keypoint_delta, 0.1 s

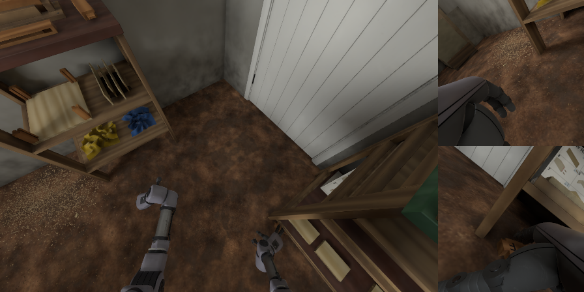R 331 1082 -82, 17 98 12, 80 -21 56, 96, tips 79 -10 106, 28 123 116, 5 132 119, -11 40 66, -27 37 60. L -386 876 106, 0 100 0, 99 0 13, 66, tips 15 -6 124, 24 -87 125, 5 -87 125, -11 -40 66, -27 -38 59. Base. Head 0 63. Camera 1107, 0 89 45, 100 0 0

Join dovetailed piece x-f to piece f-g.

R504502509503502502503499502t505501497i500502499m500499500r500500500l500500500 L500500500505500500496500499t500500500i500500500m500500500r500500499l500500500 B500500500 E500500
